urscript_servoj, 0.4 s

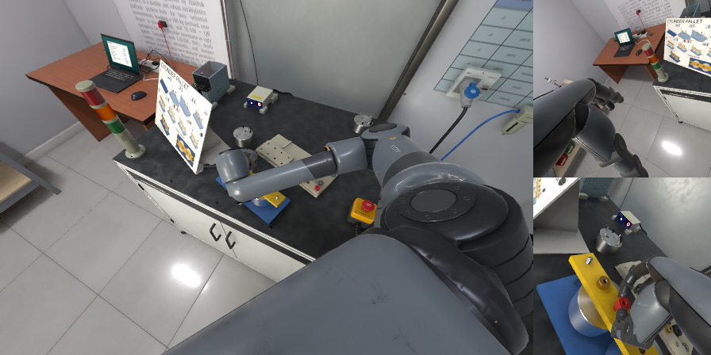R joints 44 53 -75 115 19 -94 118, 534 -173 104, 7 -4 -100, 75 -65 8, 6, tips 18 30 107, 25 60 109, 6 45 63, -14 43 56. L joints -1 92 48 120 97 -98 32, 429 392 552, 0 0 -100, -100 0 0, 96, tips 17 13 122, 29 -106 123, 6 -107 125, -18 -107 121. Torso joints 808. Base. Head -28 54. Camera 114 -34 673, 51 -28 -81, -48 -88 0
servoj([0.7724, 0.9194, -1.3174, 2.0133, 0.3255, -1.6463, 2.0624]) # right
rq_move(240) # right
set_thumb([0.018, 0.030, 0.107]) # right
set_index([0.025, 0.060, 0.109]) # right
set_middle([0.006, 0.045, 0.063]) # right
set_ring([-0.014, 0.043, 0.056]) # right
servoj([-0.0103, 1.6105, 0.8400, 2.0995, 1.6933, -1.7122, 0.5622]) # left
rq_move(0) # left
set_thumb([0.017, 0.013, 0.122]) # left
set_index([0.029, -0.106, 0.123]) # left
set_middle([0.006, -0.107, 0.125]) # left
set_ring([-0.018, -0.107, 0.121]) # left
set_torso([0.808])
set_base([0.000, 0.000, 0.0000])
set_head([-0.4952, 0.9473])

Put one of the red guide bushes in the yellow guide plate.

servoj([0.7632, 0.9081, -1.3271, 1.9908, 0.3105, -1.6299, 2.0672]) # right
rq_move(255) # right
set_thumb([0.019, 0.039, 0.105]) # right
set_index([0.024, 0.051, 0.103]) # right
set_ring([-0.013, 0.043, 0.056]) # right
servoj([-0.0105, 1.6108, 0.8392, 2.0989, 1.6932, -1.7114, 0.5618]) # left
set_base([0.000, 0.000, 0.0004])
